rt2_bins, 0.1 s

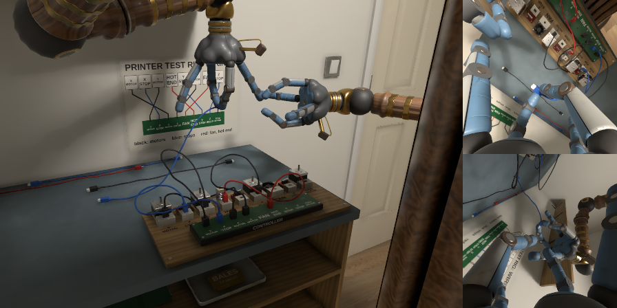R 588 -137 239, 33 95 0, 0 0 100, 23, tips 0 -21 179, 146 0 157, 0 22 179, -143 0 160. L 627 -6 247, 0 0 -100, -100 1 0, 6, tips 0 12 178, 129 0 171, 0 -14 178, -117 0 177. Base. Camera -176 386 451, 82 -44 -37, -47 -88 1

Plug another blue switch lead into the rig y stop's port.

0 133 143 128 128 128 128 225 128 128 128 128 128 128 128 128 128 128 128 128 128 128 128 128 128 128 255 128 128 128 128 128 128 128 128 128 128 128 128 128 128 128
